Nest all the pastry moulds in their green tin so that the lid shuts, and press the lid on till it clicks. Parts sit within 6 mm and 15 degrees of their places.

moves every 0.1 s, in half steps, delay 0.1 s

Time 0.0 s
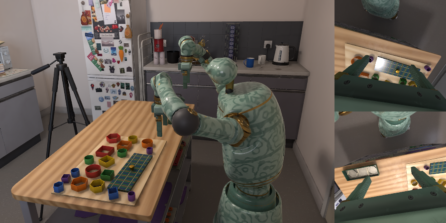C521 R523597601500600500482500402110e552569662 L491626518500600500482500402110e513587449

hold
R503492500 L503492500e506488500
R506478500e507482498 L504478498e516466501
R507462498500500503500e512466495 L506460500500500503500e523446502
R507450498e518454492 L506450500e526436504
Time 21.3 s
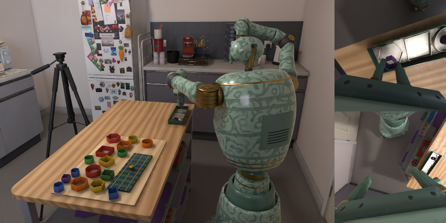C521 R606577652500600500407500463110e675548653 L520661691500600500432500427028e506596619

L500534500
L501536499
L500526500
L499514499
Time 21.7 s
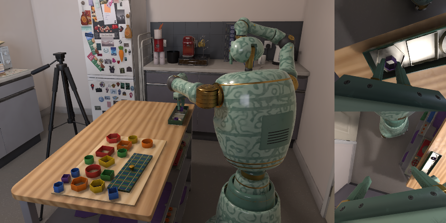C521 R606577652500600500407500463110e675548653 L521668691500600500432500427028e507600620

hold
L501502499
hold
hold
L501502499500502500510
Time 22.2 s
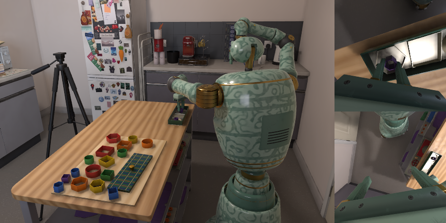C521 R606577652500600500407500463110e675548653 L520670691500600500432500427028e507601620

L501502499500502500506
L500500500500500500500
hold
L501484499
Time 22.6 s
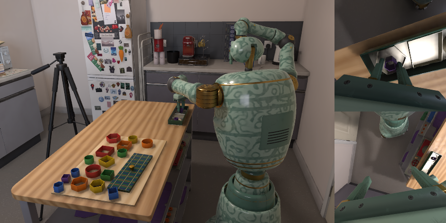C521 R606577652500600499407500463110e675548653 L521670691500600500431500427034e507601620

L501456499e496470499
L494444486500502500500e480460490
L481454467500508500500e456464474
L467468444500512500505
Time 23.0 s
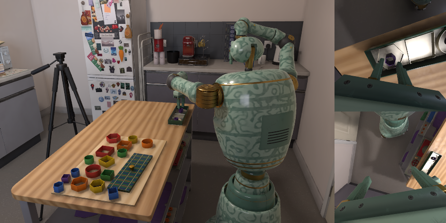C521 R606577652500600499407500463110e675548653 L520663690500600500431500428034e505596619

L455476422499512499500
L447482410499512499500
L445488405499512499500
L445494405499512499500
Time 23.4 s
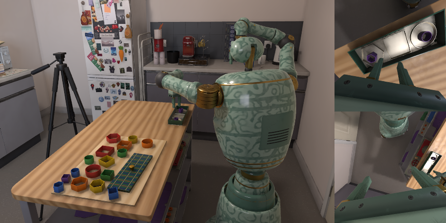C521 R606577652500600499407500463110e675548653 L511657675500600501425501434039e488591605

L445496405497512500500
L445498405497512500500
L445498405499512499500
L444498404499512499500
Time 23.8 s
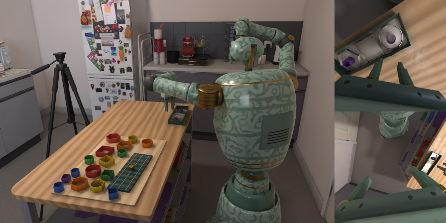C521 R606577652500600499407500463110e675548653 L498656655500600501419500441039e475590586

L444498404497512500500
L445498405497512500500
L444498407499514501500
L444498407499514501500
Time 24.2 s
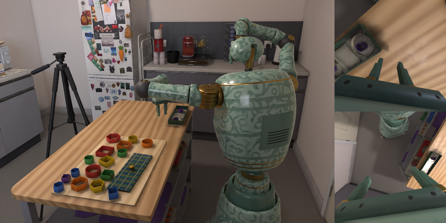C521 R606577652500600499407500463110e675548653 L486656634500600501414501449039e467592563

L444498404497512500500
L444500404499512499500
L444500407499512499500
L442500406499512501500
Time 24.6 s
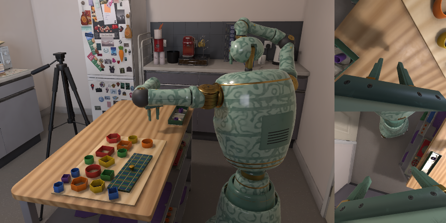C521 R606577652500600499407500463110e675548653 L474655614500600501410501457039e467596541

L442500406499512501500
L444502404497512500500
L445502405497512500500e533520425
L444500407499512501500e533522430
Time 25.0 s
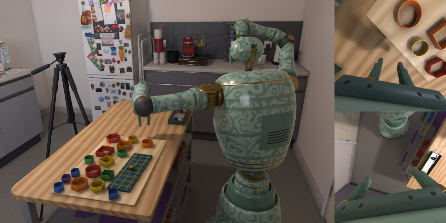C521 R606577652500600499407500463110e675548653 L461655594500600500406501466039e472599521

L442500406499512501500e535520437
L442502406500512500500e534518444
L444502407500512500500e531522453
L444502407499512501500e529520462
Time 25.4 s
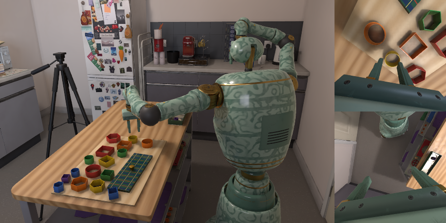C521 R606577652500600500407500463110e675548653 L447656571501600501403501476039e482605504

L444504407499512501500e527518470
L444504407499512501500e526518477
L442502406499512501500e517516483
L442502406499512501500e511514491
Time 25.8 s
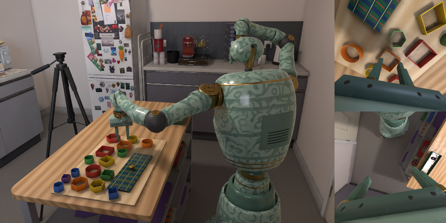C521 R606577652500600499407500463110e675548653 L436656553501600501401501484039e486609500

L444504407499512501500e505514497
L444504407499512501500e500512503
L442504406497512503500e493514510
L445504411497512503500
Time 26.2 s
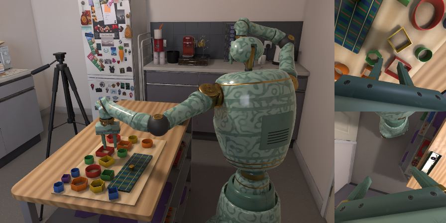C521 R606577652500600499407500463110e675548653 L424657533501600501400501494039e488612499

L452504422499512501500
L461504438499510501500
L475504459497506503500
L486502480497504503500
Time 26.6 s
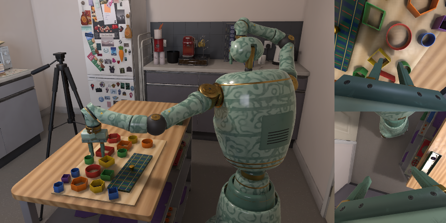C521 R606577652500600500407500463110e675548653 L414658516501600501400501502039e484612503

L493498493
L497498497
hold
hold
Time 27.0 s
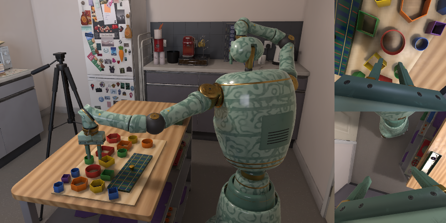C521 R606577652500600500407500463110e675548653 L412658513500600500400500504039e484612504

B499502500
B497508500
B493516501
B490523501
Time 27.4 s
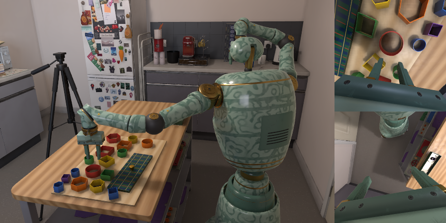C521 R604578651500600499407500463110e673548652 L410658512500600499400500504039e482612502

B487529501
B485534502
B485536502
B485536502
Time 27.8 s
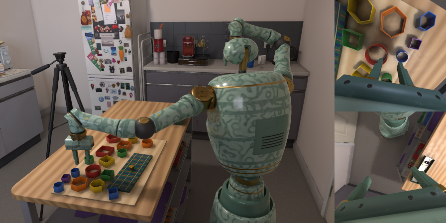C521 R593577640500600499407500462110e664548643 L400658500500600500400500503039e473612492

B485534502
B487530501
B490524501
B493516501
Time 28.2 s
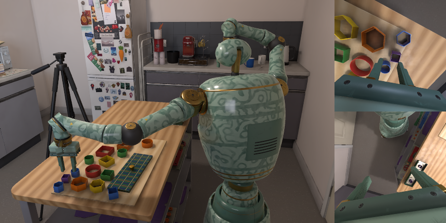C521 R581577628500600500408500462110e650548630 L388659487500600500400500503039e461612479

hold
hold
hold
hold
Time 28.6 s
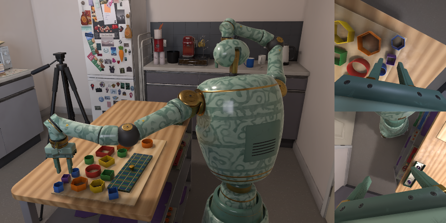C521 R580578627500600499408500462110e649548629 L387658486500600500400500503039e459612477

hold
hold
hold
L499518507
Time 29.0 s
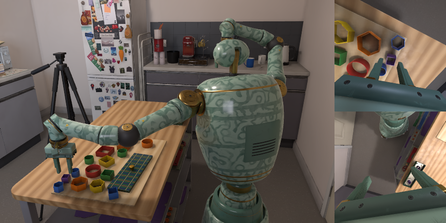C521 R580577627500600500408500462110e649548629 L387658486500600500400500503039e459612477

L495536512
L496540510501502501500
L499534504
L500520500
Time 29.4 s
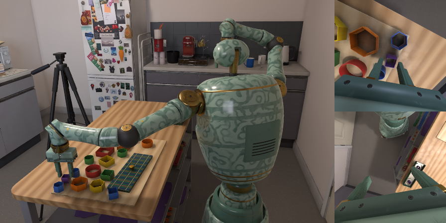C521 R580577627500600500408500462110e649548629 L387666488500600500400500504039e459613478

L500506500500500500485
L500502500
hold
hold
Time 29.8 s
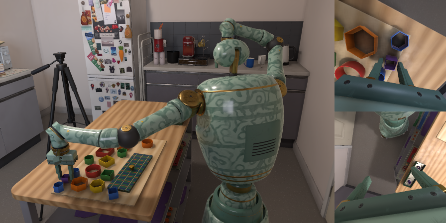C521 R580577627500600500408500462110e649548629 L386668488500600500400500504039e459614478

hold
hold
hold
L501500499500500500495
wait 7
L500466497
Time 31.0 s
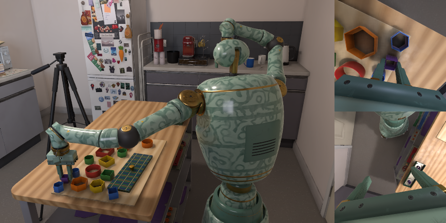C521 R580577627500600500408500462110e649548629 L386668487500600500400500504028e459614478

L501436501
L517446520e508490488
L532474545500502500500e516506482
L548488567e520508478
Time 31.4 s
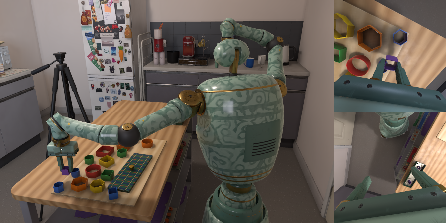C521 R580577627500600500408500462110e649548629 L389658491499600500400499504028e460612477

L560490580500502497500e520498478
L566492588500504497500e516496482
L567494590e509496490
L566496591503502497500
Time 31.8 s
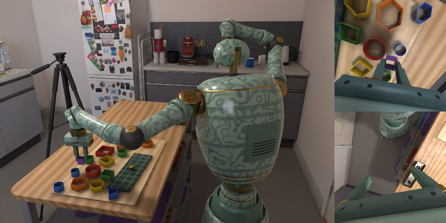C521 R580578627500600500408500462110e649548629 L401657508499600499400499506028e464612472

L565496590
L565496590501504499500e488484508
L566496591e483488517
L566496591e477488523
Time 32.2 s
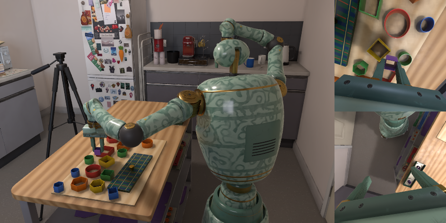C521 R580578627500600499408500462110e649548629 L417656530499600499400499508028e462609473

L565496590501502499500e472484528
L566498588501504499500e468482536
L565498590e466480544
L565498590501502499500e462480552
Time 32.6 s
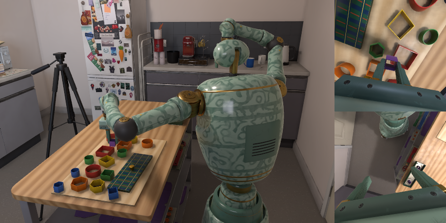C521 R580577627500600500408500462110e649548629 L431656550499600499400499510028e456605481

L566498588501504499500
L566498588
L565498590501502499500
L565498590501502499500
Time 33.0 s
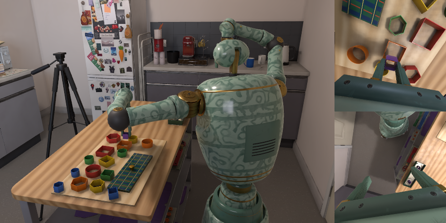C521 R580577627500600500408500462110e649548629 L443655566499600499401499511028e449601491

L565498590501504499500
L565498590
L565498590e483470603
L565498590501502499500e492470605
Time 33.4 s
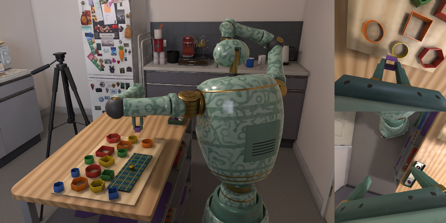C521 R580577627500600500408500462110e649548629 L459656588500600499401500513028e442595518

L563498589501504501500
L566500588
L565500590501502499500
L565500590501502499500
